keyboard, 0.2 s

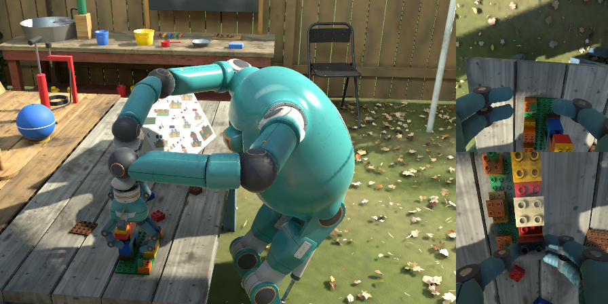R -277 757 1235, -3 100 -1, -100 -3 8, 25, tips 0 -22 144, 12 21 146, -12 21 146. L -232 746 1014, 1 100 0, -100 1 9, 42, tips 0 31 129, 12 -29 131, -12 -29 131. Base. Camera 887, 0 43 90, 100 0 0

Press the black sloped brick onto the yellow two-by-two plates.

R> r4 x14 thumb 0 -13 7 index 0 10 4 middle 0 9 5
